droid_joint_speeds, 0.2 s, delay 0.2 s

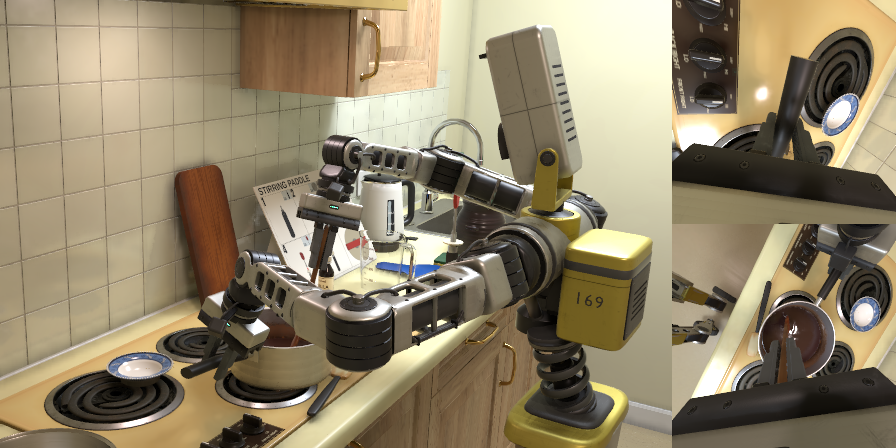R joints 105 -10 -81 67 -77 84 -57, 405 185 239, 3 29 -96, 69 69 23, 9. L joints 67 80 -68 109 -108 70 122, 465 402 93, 41 4 -91, 91 2 41, 23. Torso joints 466. Base. Camera -375 1341 673, 52 -81 -25, -83 -55 4

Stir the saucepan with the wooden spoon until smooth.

[0.01, 0.01, -0.10, -0.29, -0.11, 0.02, -0.30, 1.00, 0.00, 0.00, 0.00, 0.00, 0.00, 0.00, 0.00, 0.84, 0.000, 0.000, 0.000, 0.00]
